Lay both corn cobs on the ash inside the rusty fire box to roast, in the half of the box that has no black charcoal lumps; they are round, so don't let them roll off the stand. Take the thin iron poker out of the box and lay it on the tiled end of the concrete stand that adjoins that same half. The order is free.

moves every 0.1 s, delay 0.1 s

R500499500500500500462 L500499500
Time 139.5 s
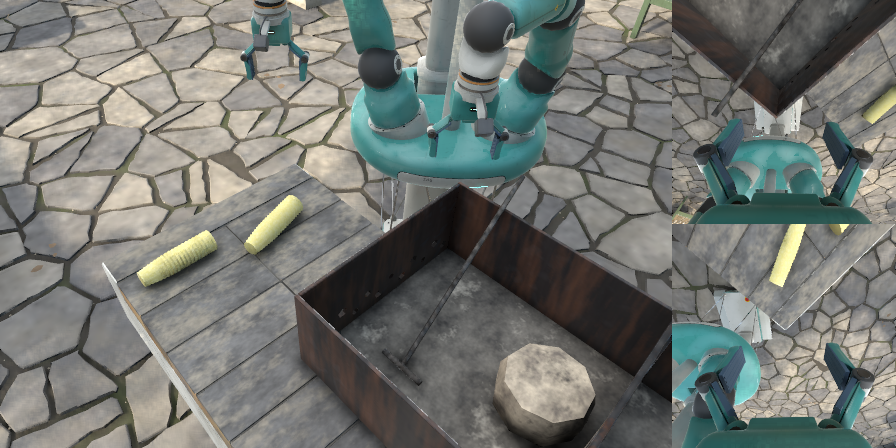C545 R466636496500600500400500508096e498580560 L553642437500600500400500508096e598597492

R505500495 L507498502
R513501486500501500500 L518498504
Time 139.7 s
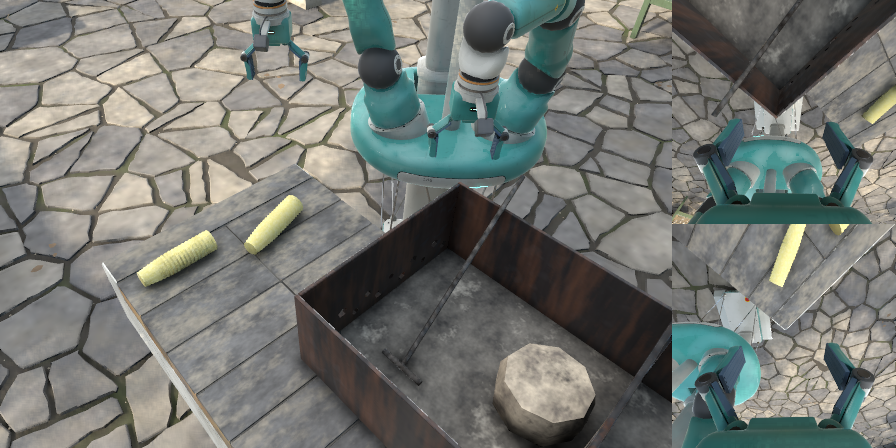C545 R467637495500600500400500508095e498580560 L554642437500600500400500508096e599597492

R523503475500503500500 L532496506
R531504467499505500500 L542495508
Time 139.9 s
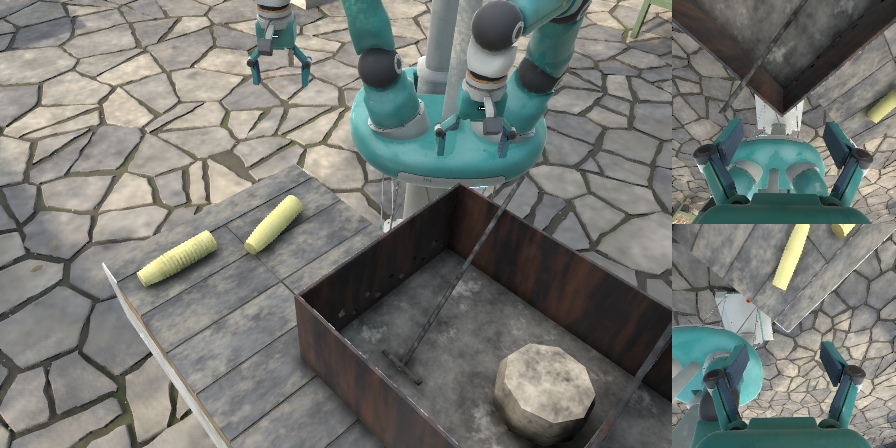C545 R471637490500600500400500510076e496580557 L560642438500600500400500508096e605593494

R535505463498506500500 L548495509
R536505462498507500500 L550495510
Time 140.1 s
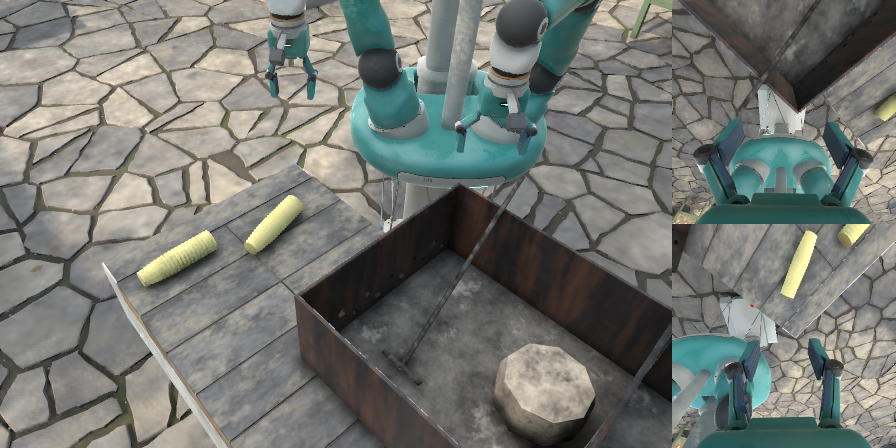C545 R479639481499600499401499514058e495580552 L571641440500600500400500508096e614589498

R537505462498507500500 L550495510
R537505462499508500500 L549495510
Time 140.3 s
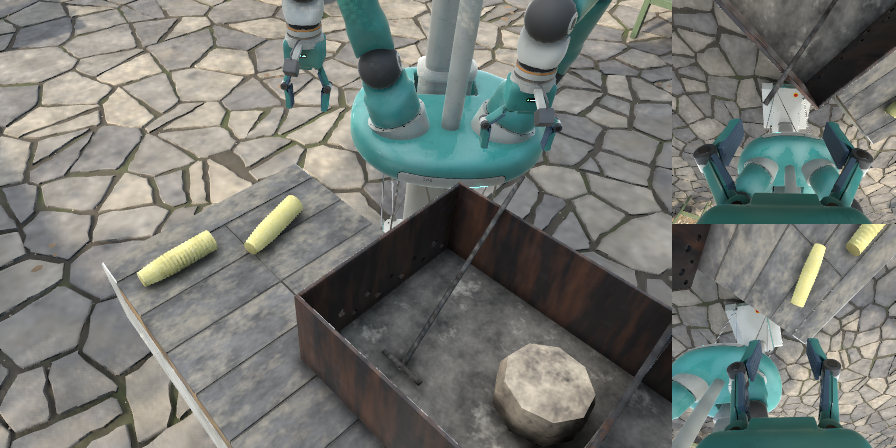C545 R486640473499600499402499519058e494581545 L582640442499600500400499508096e622586502

R538504462498508500500 L549495510
R538504463498508500500 L549495510
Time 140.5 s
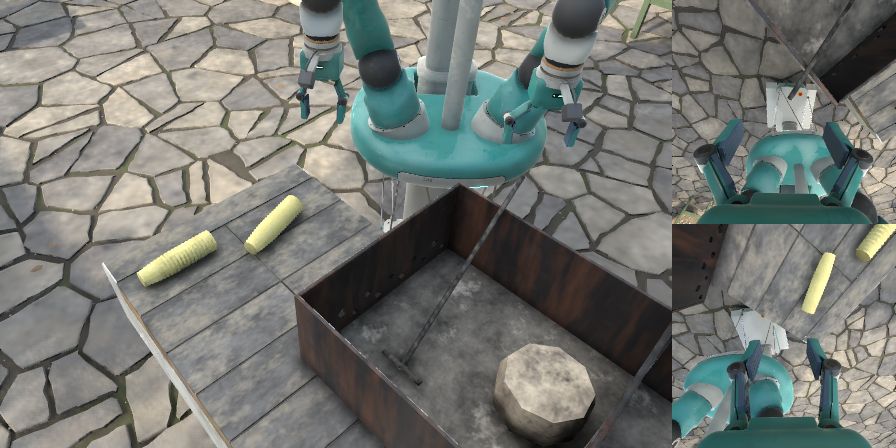C545 R494641465498600498403499525058e495581538 L592640444499600500400499508096e629584506

R539504464498508500500 L549495510
R539505464498509500500 L549495510
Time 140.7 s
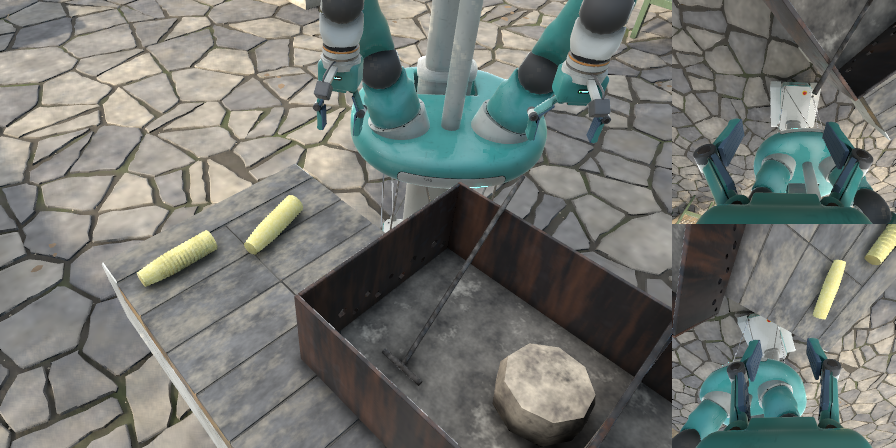C545 R503642457498600497405499531058e498582530 L603639446499600500400499508096e635583511

R539505464498509500500 L550495509
R539505465498509500500 L550494509
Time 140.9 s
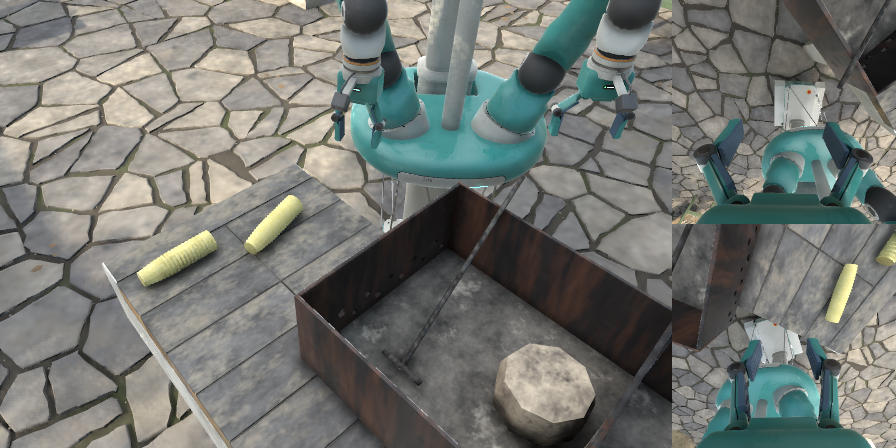C545 R511644449497600496407499537058e501584522 L614638447499600500400499508096e640582515

R539506465498509500500 L548495510
R539507466498508500500 L547495510
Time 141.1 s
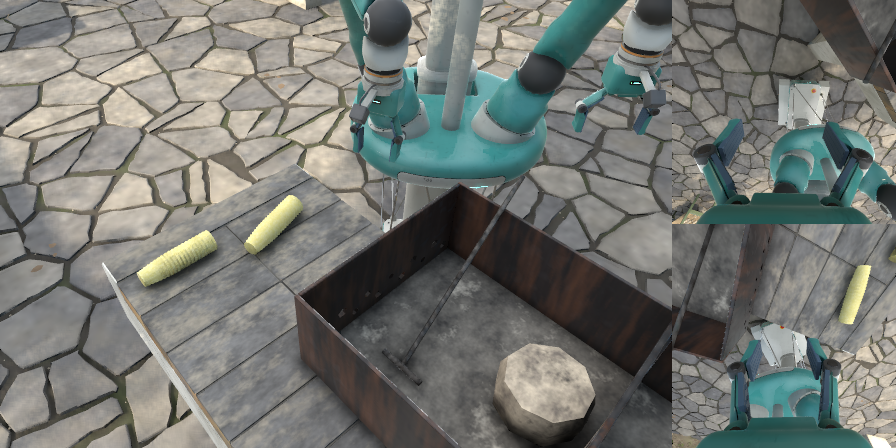C545 R519645441496600496410499544058e506586514 L624637449499600500400499508096e644582519

R539509466498508500500 L540496508
R538512465498508500500 L530496506
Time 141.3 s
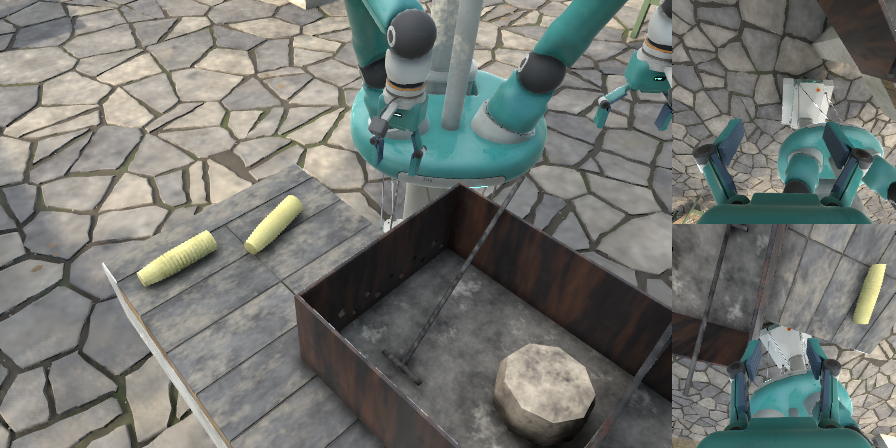C545 R528647433496600495413499549058e511590506 L634637451499600500400499508096e647582522

R536516465498508500500 L517497504
R533519465498508500500
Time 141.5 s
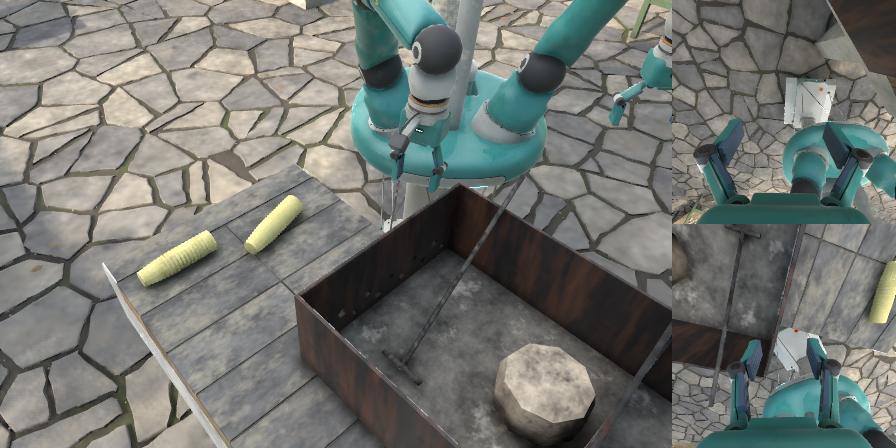C545 R536651425495600494416499554058e518595498 L638636452499600500400499508096e648582523

R530524465498508500500
R526528465498507500500
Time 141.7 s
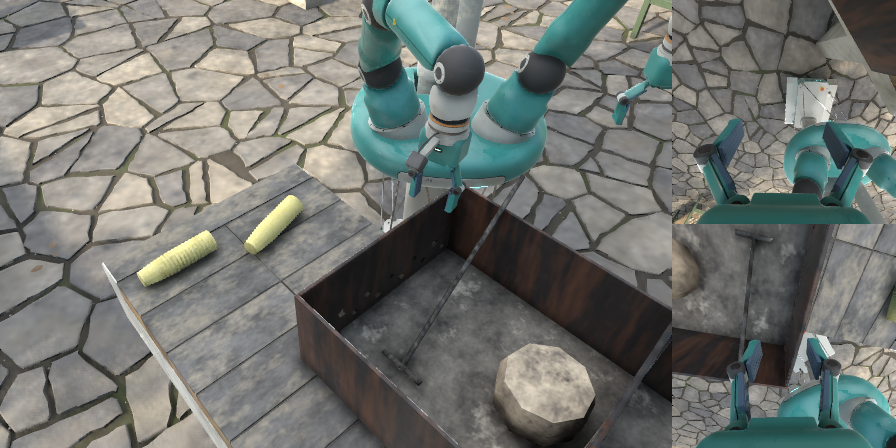C545 R542656418495600494420499559058e524601490 L638636452500600500400500508096e648582523

R521532466498506501500 L500499500
R517535468498506501500
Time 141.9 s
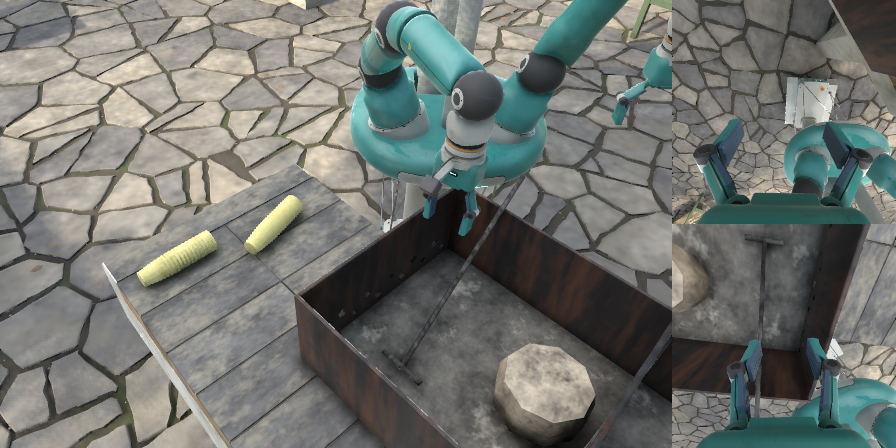C545 R547663410493600493422499563058e530610483 L638636452500600500400500508096e648582523

R512533475499504500500
R505526484
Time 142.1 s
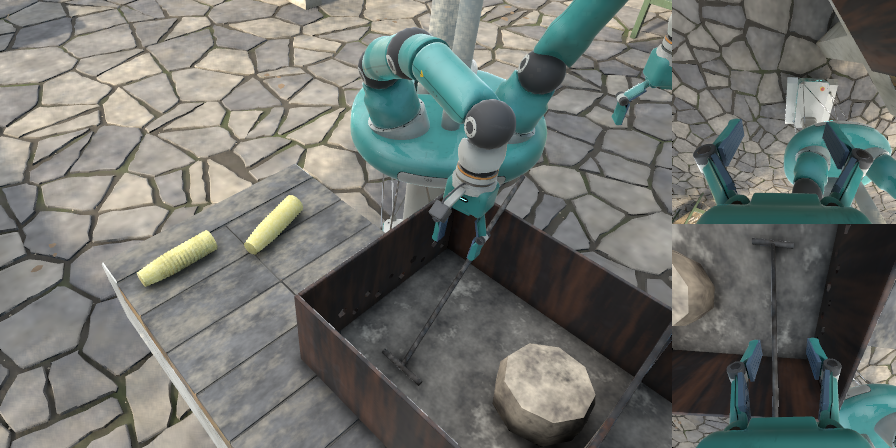C545 R550671405493600493425499566058e534620477 L638636452500600500400500508096e648582523

R501515492
R500505497
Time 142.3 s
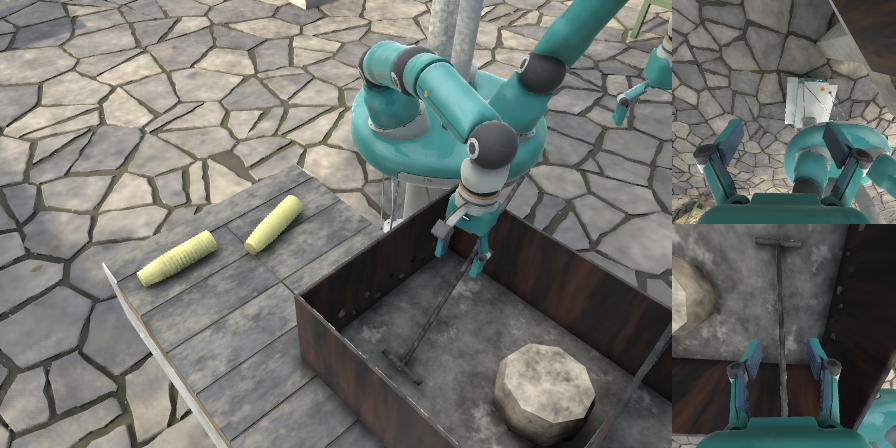C545 R551675403493600493425499566058e535623476 L638636452500600500400500508096e648582523

hold
hold
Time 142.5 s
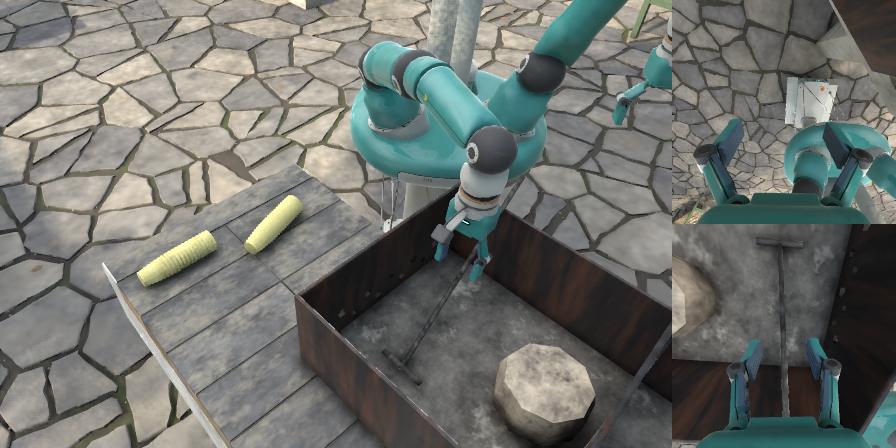C545 R551675402493600493425500566058e535624475 L638636452500600500400500508096e648582523

hold
hold
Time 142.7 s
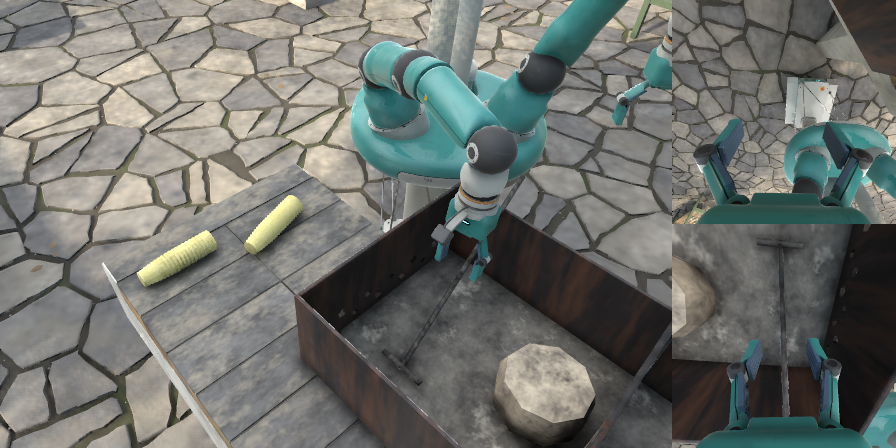C545 R551675402493600493425500566058e535624475 L638636452500600500400500508096e648582523

hold
R499497501 L500498501
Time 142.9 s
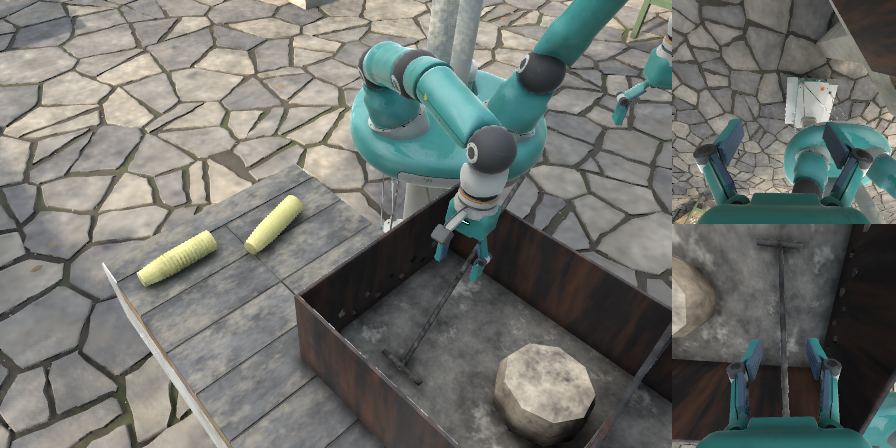C545 R551675402493600493425500566058e535624475 L638636452500600500400500508096e648582523

hold
hold
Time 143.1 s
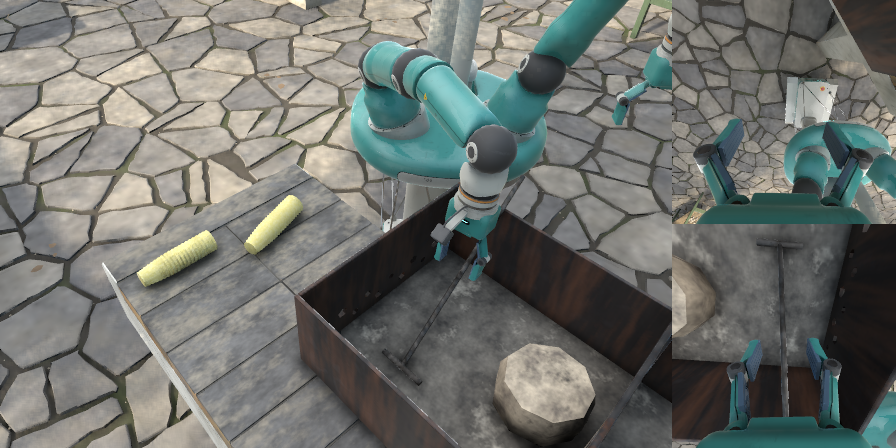C545 R550674402493599493425500566058e535623476 L638636452500600500400500508096e648582523

L500498501
hold
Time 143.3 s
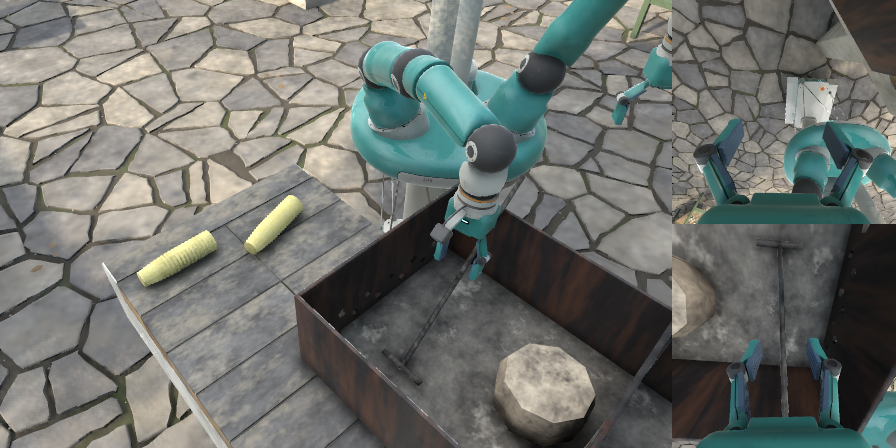C545 R550675402493600493425500566058e535623476 L638636452500600500400500508096e648582523

R500501501500501500482
R501510500
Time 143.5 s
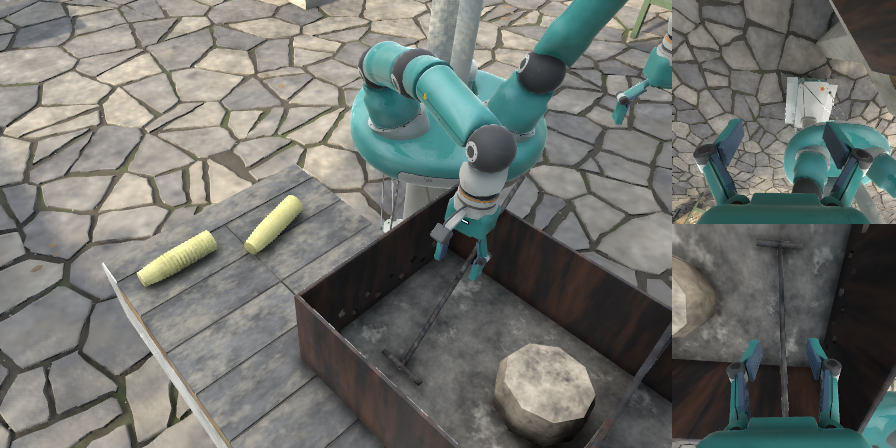C545 R550675402493600493425500566058e535623476 L638636452500600500400500508096e648582523

R500520498500500500500
R499526497
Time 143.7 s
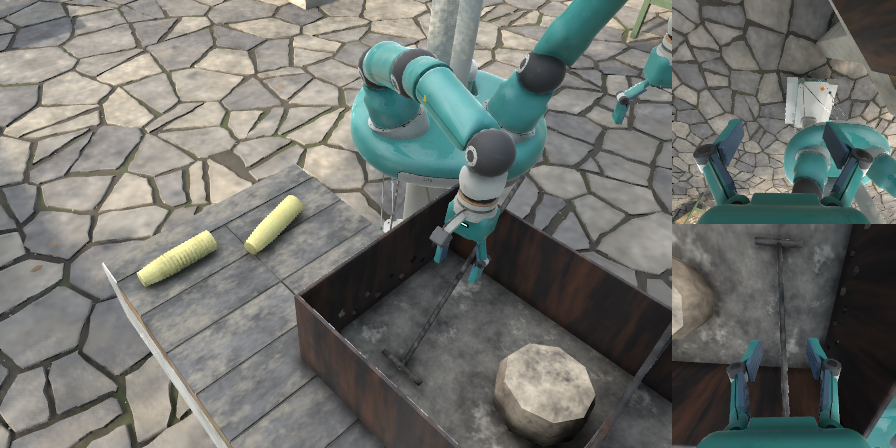C545 R550679402493600493425499566051e534624475 L638636452500600500400500508096e648582523

R499526497
R499520499
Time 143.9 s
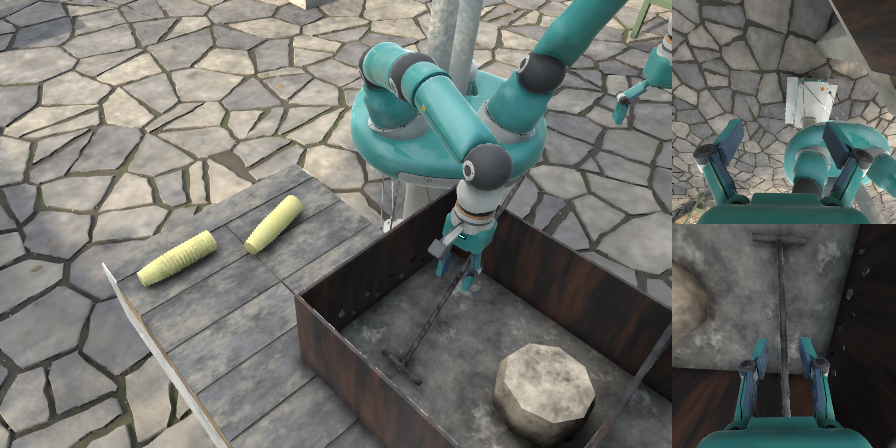C545 R550685401493600493425499566040e534626474 L638636452500600500400500508096e648582523

R499513500
hold
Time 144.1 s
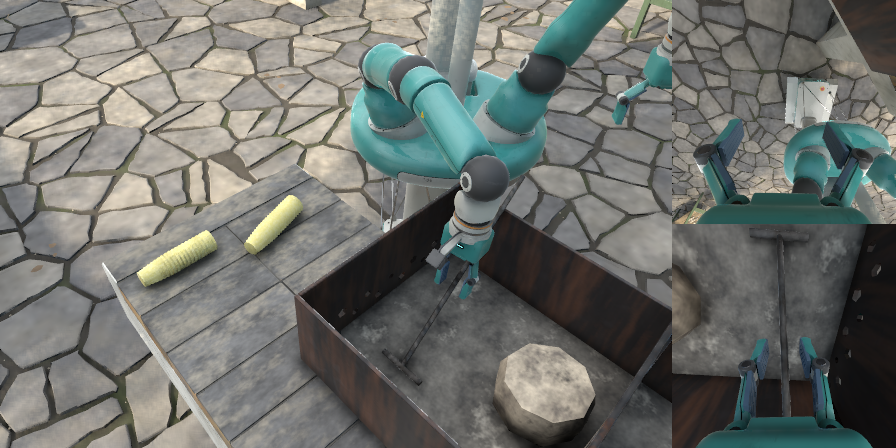C545 R550689401493600493425499566040e533626474 L638636452500600500400500508096e648582523

R500500500
hold
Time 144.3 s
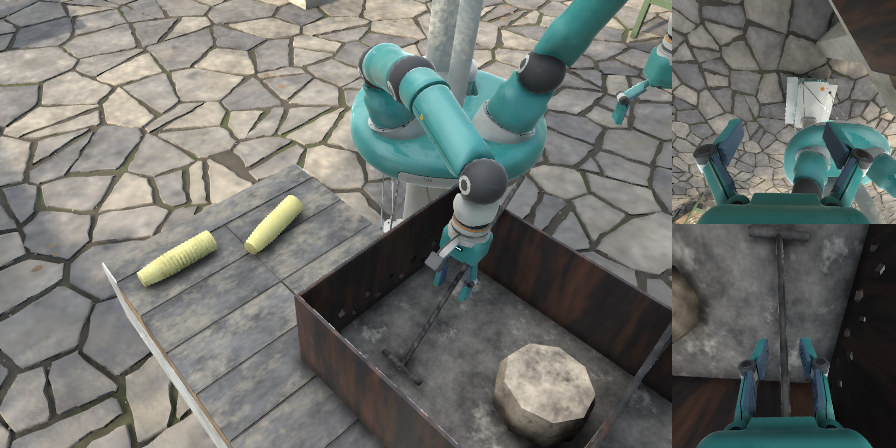C545 R550689401493600493425500566040e533626474 L638636452500600500400500508096e648582523

hold
R500498501499499500460
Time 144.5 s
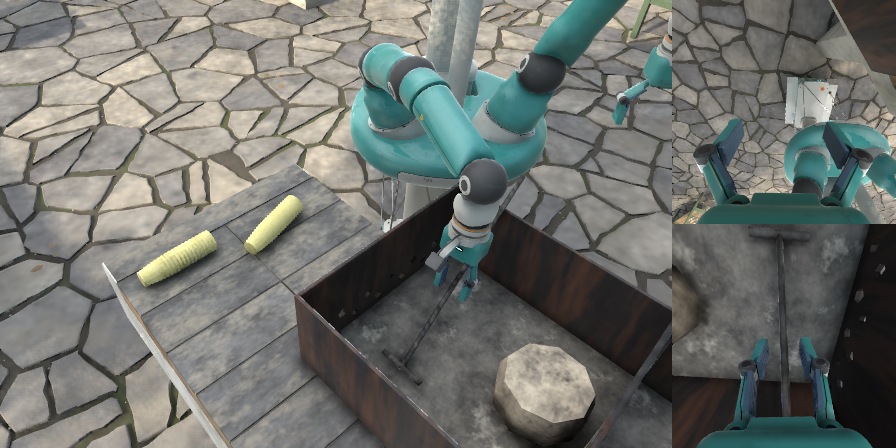C545 R550689401493600493425500566040e533626474 L638636452500600500400500508096e648582523

hold
R500499501500500500500
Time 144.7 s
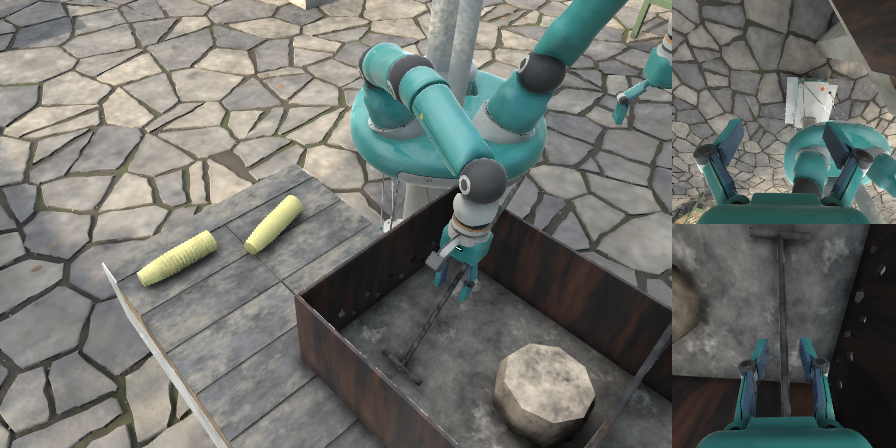C545 R550689401493599492424500566035e533625474 L638636452500600500400500508096e648582523

hold
R500499500
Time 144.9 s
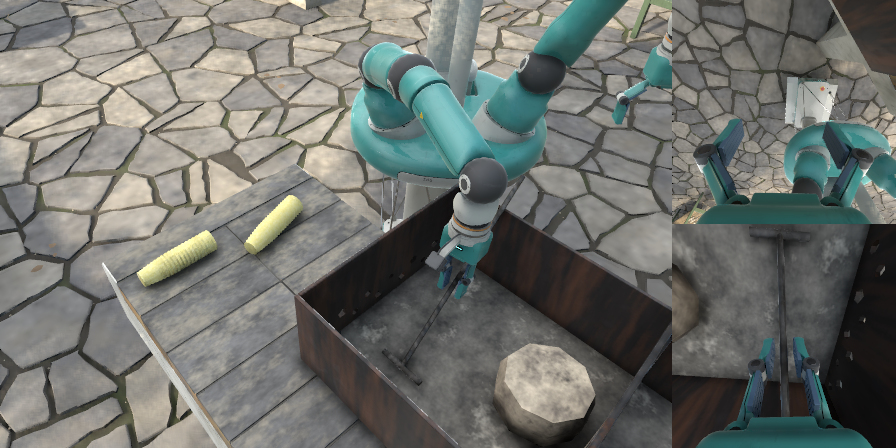C545 R550689401493599492425500566010e533626474 L638636452500600500400500508096e648582523

hold
hold
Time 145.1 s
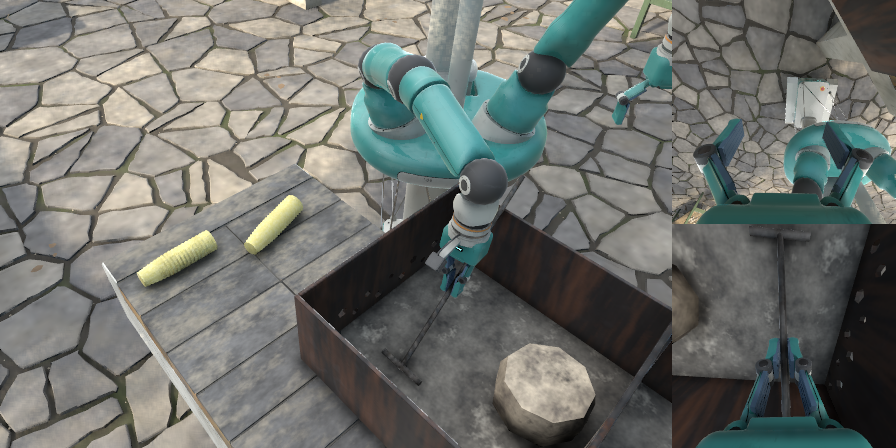C545 R550689401493599493425500566009e533626474 L638636452500600500400500508096e648582523

hold
R500495501
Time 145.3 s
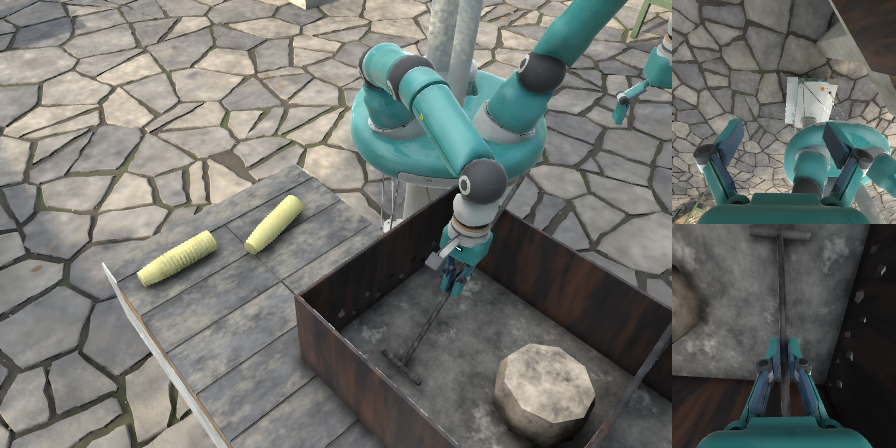C545 R550689401493599493425500566009e533626474 L638636452500600500400500508096e647582523

R500485501
R500474500
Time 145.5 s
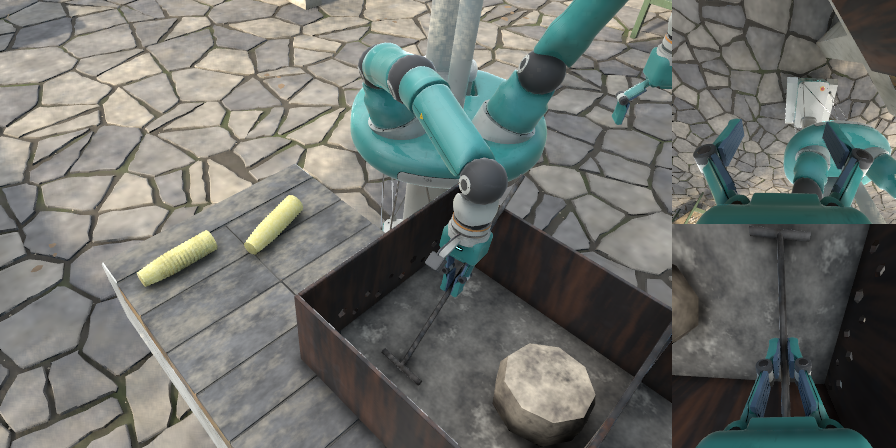C545 R550687401493600493425500566009e533626474 L638636452500600500400500508096e647582523

R501471501
R501474501
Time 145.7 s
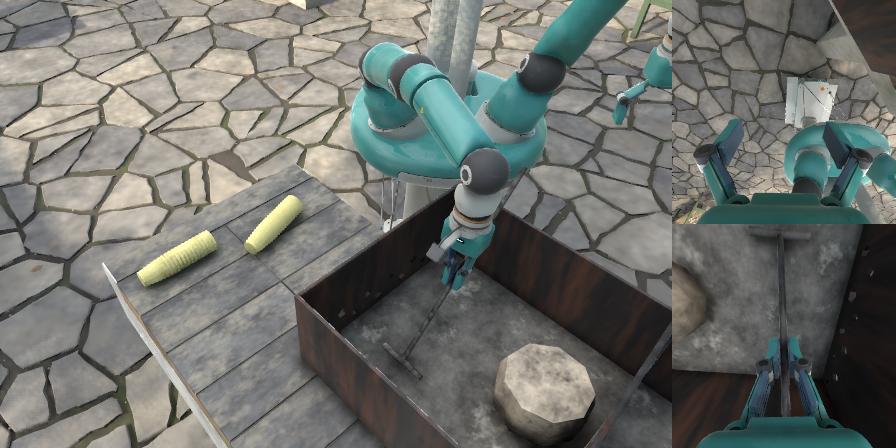C545 R550681401493600493425500566009e534625475 L638636452500600500400500508096e648582523

R500484501
hold
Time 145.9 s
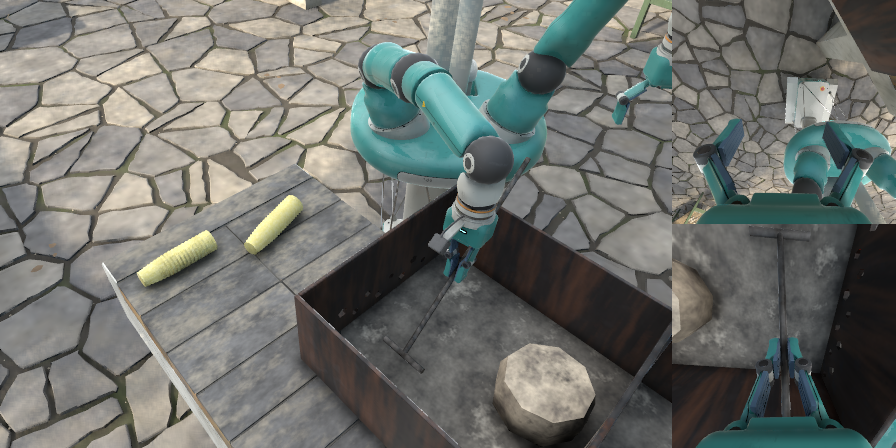C545 R550678401493600493425500566009e535625475 L638636452500600500400500508096e648582523

R500498500
hold
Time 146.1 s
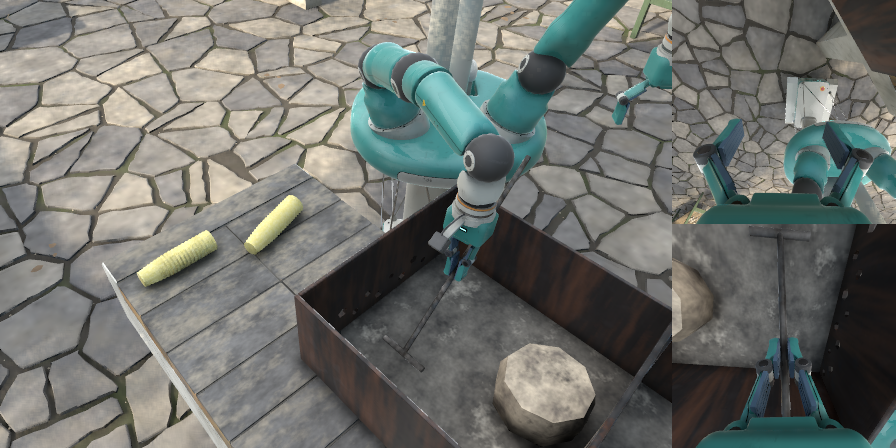C545 R550678401493599493425500566009e535625475 L638636452500600500400500508096e648582523

hold
R504486505
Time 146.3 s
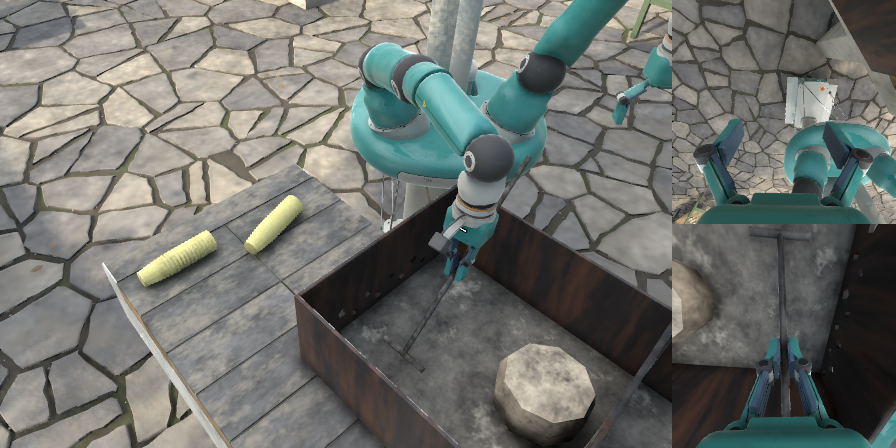C545 R550678401493600493425500566009e535626475 L638636452500600500400500508096e647582523

R508474509499501501500
R512462515497502503500
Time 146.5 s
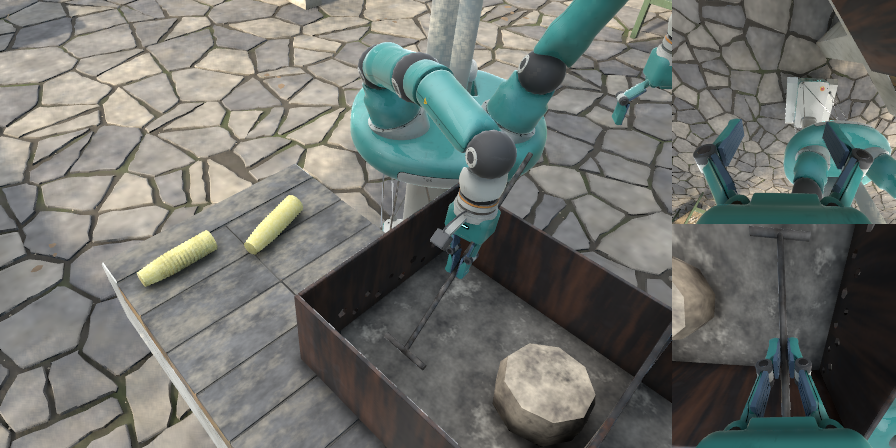C545 R551673402493599492425500566009e536623476 L638636452500600500400500508096e648582523

R513455519495502505500
R509450522495503506500
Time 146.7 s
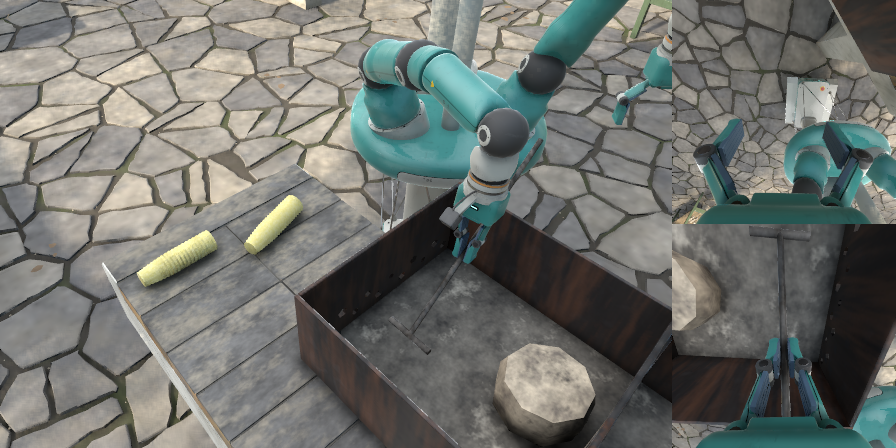C545 R554664406489599489426499568009e537616480 L638636452500600500400500508096e647582523

R504450523495504506500
R494453522494504506500
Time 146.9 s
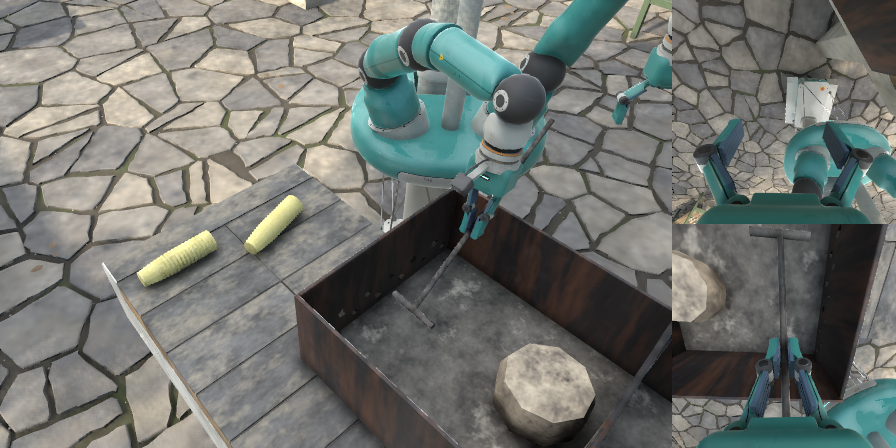C545 R556654411484598486428498570009e538609485 L638636452500600500400500508096e647582523

R482457522494504506500
R467468520495504506500
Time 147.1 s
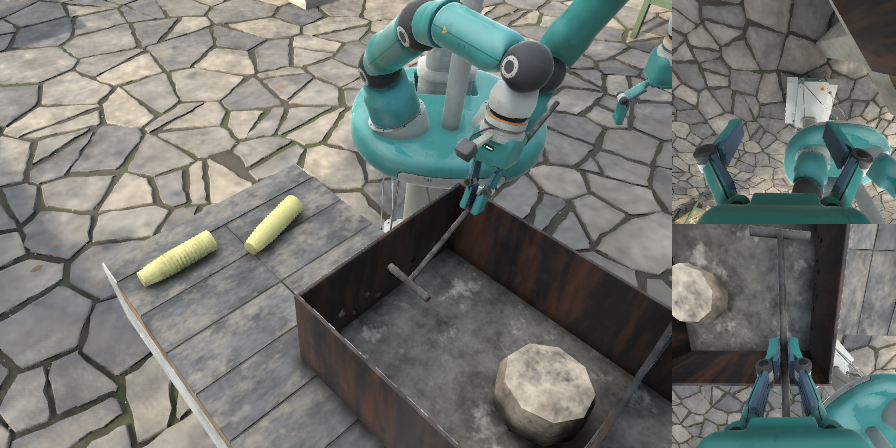C545 R552645415479596481431499572009e535601491 L638636452500600500400500508096e647582523

R457480516494504506500
R450494510494504507500
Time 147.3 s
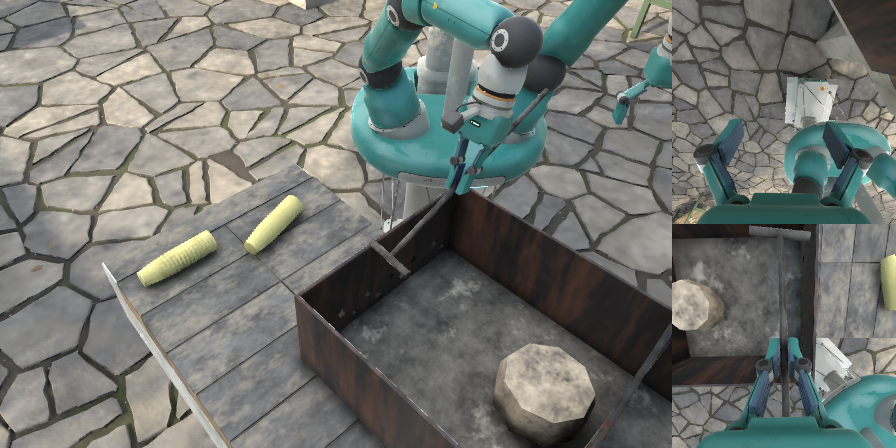C545 R543640419474594478433499574009e529595497 L638636452500600500400500508096e647582523

R449504507494504507500
R449512504494504507500
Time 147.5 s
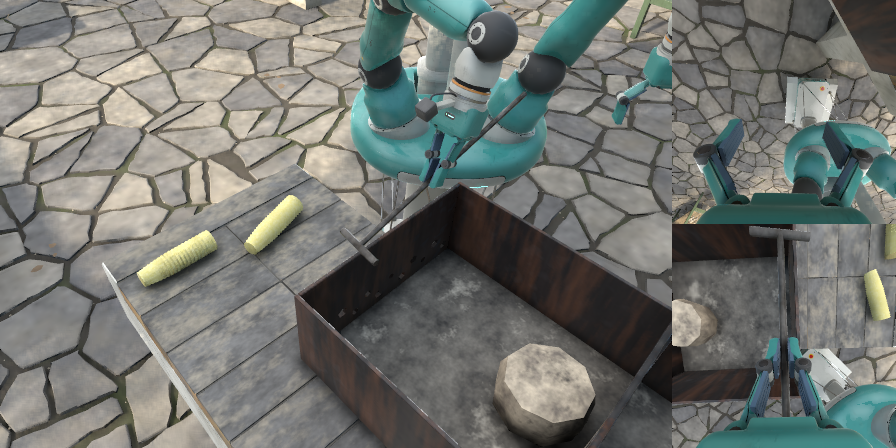C545 R532642421468591475435499576009e522591502 L638636452500600500400500508096e647582523

R451516503494505507500
R452519502495505507500
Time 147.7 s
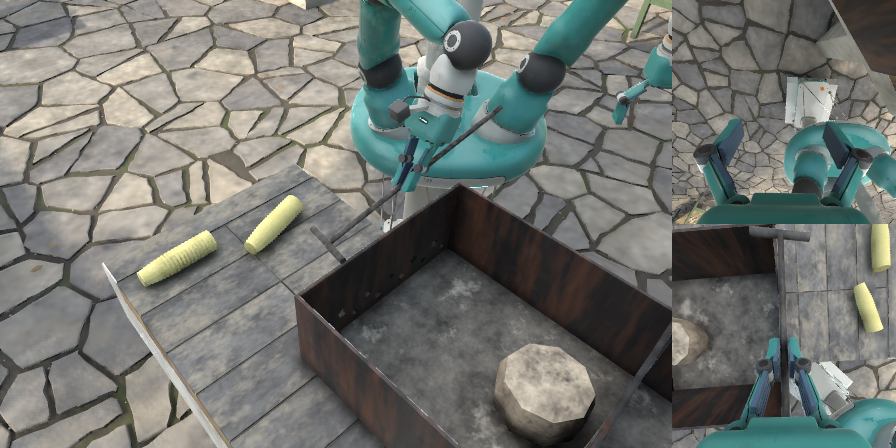C545 R521646421462588472438499578009e516589505 L638636452500600500400500508096e647582523

R454522501495504506500
R455525500494503506500
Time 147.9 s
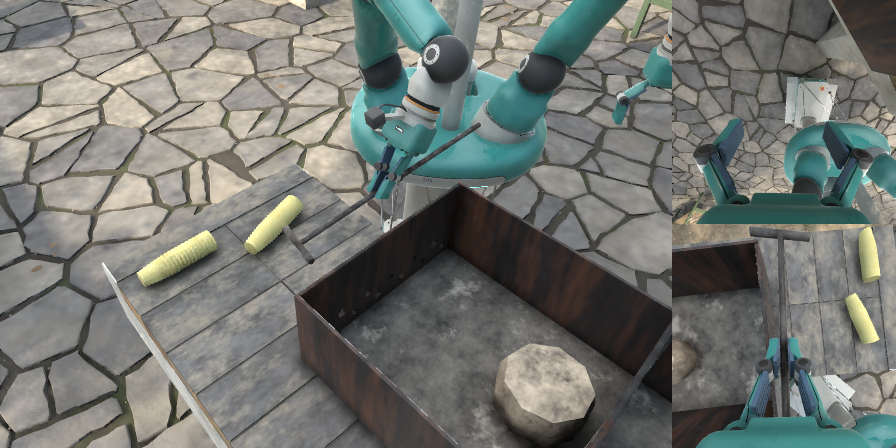C545 R511651421457585470440499580009e512589506 L638636452500600500400500508096e648582523

R456527501495503506500
R458529501496503505500
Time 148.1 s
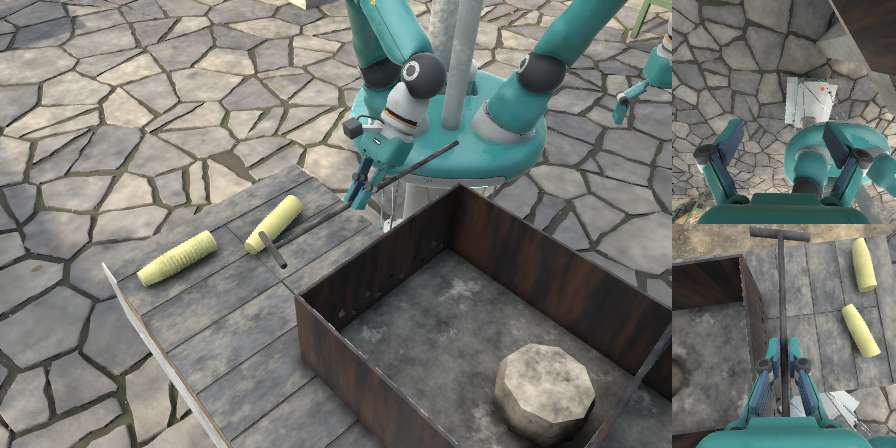C545 R501657422453582467442499582009e508589507 L638636452500600500400500508096e648582523

R460531500497503503500
R462533499498502502500
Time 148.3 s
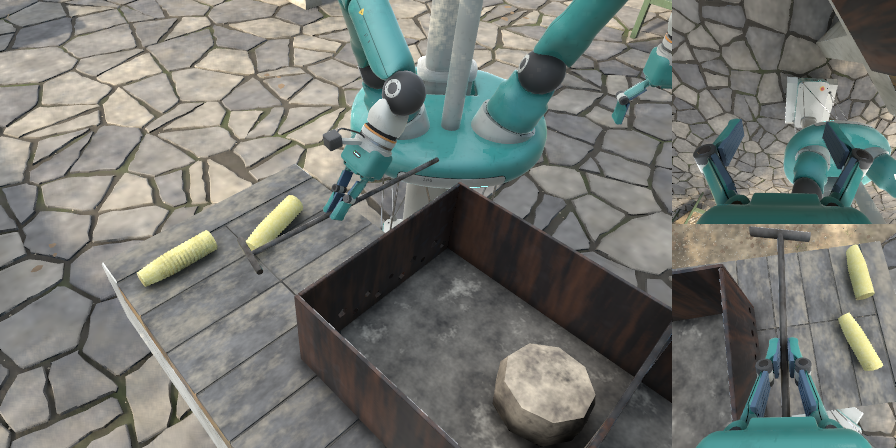C545 R492664422450580466444500583009e504591506 L638636452500600500400500508096e648582523

R463535500
R466537500
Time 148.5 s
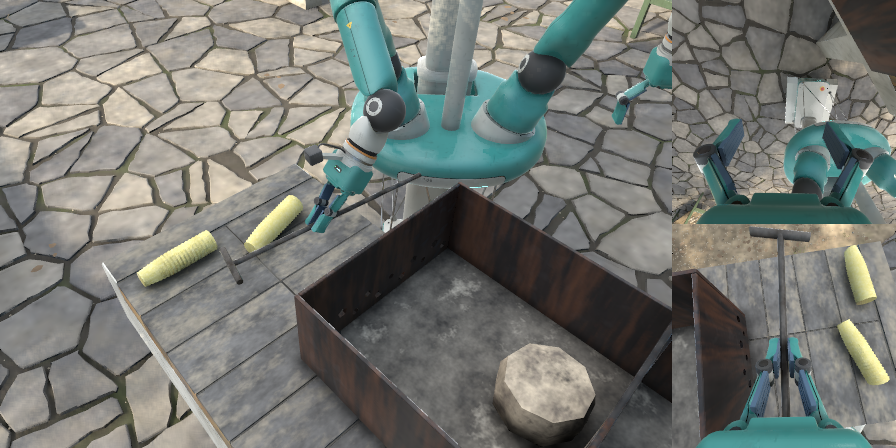C545 R484672421449579466444500583009e501593504 L638636452500600500400500508096e648582523

R468538500
R471541500
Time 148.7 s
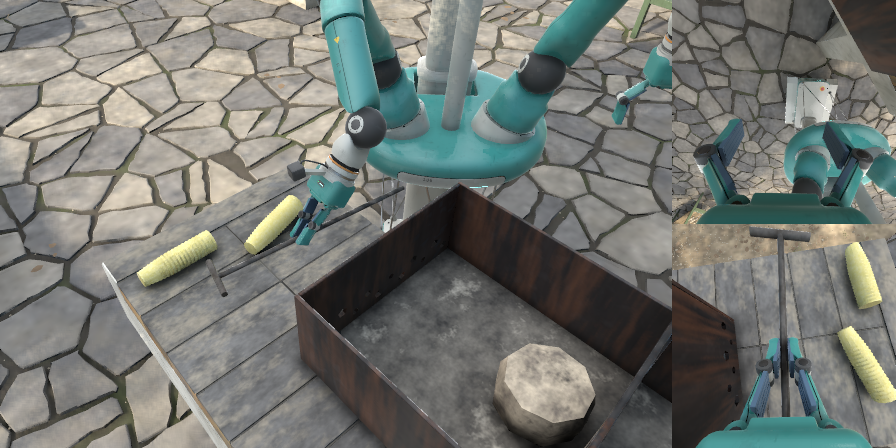C545 R477681422449579466444500583009e497597502 L638636452500600500400500508096e648582523

R473542500
R478544500
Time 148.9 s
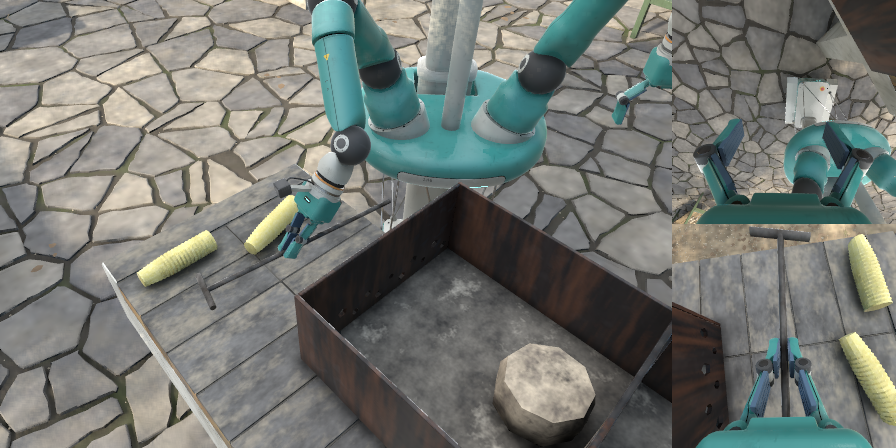C545 R471691421449579466444500583009e494601498 L638636452500600500400500508096e648582523

R483543501
R489536501
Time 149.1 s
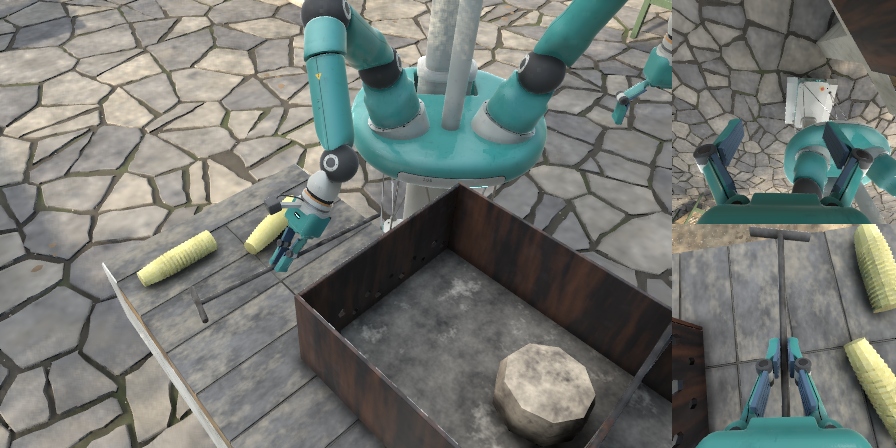C545 R467701422449579466444500583009e491606495 L638636452500600500400500508096e648582523

R494526500
R498517500
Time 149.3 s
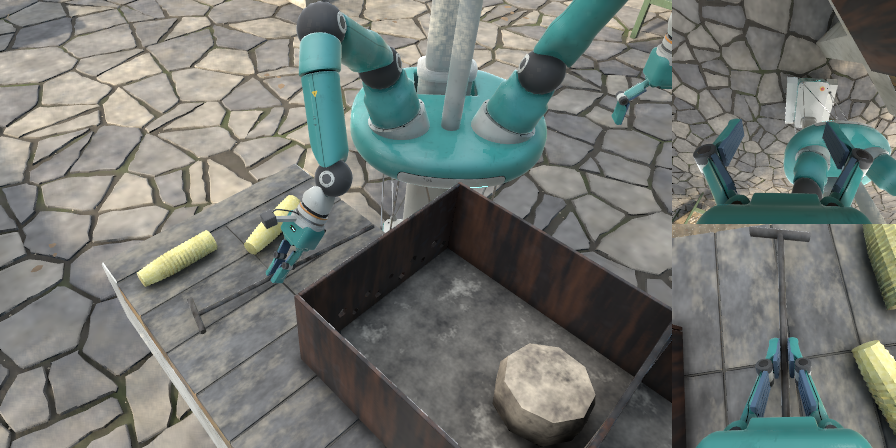C545 R465707422449579466444500583009e490610492 L638636452500600500400500508096e648582523

R500511501
R500505501
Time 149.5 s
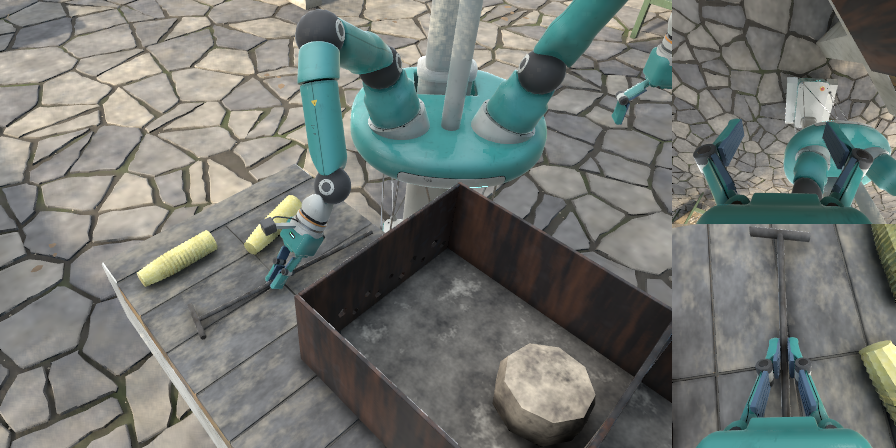C545 R465711422449579466444500583009e489612491 L638636452500600500400500508096e648582523

hold
hold
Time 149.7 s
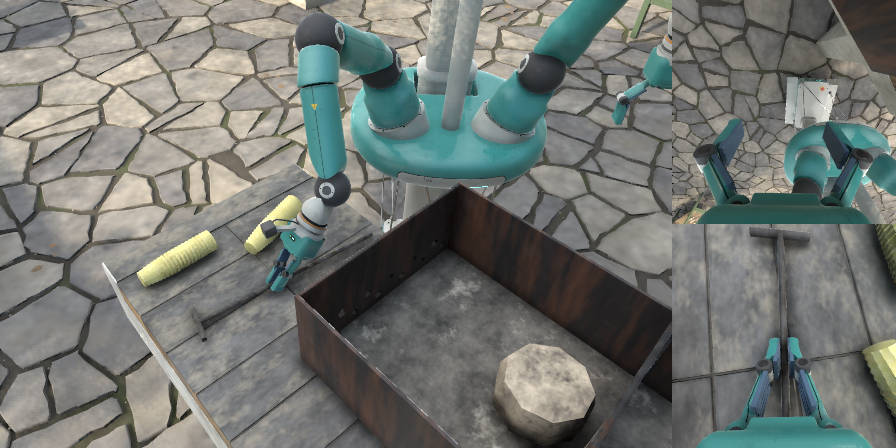C545 R465711422449579466444500583009e489612490 L638636452500600500400500508096e648582523

hold
R500498500500500500540
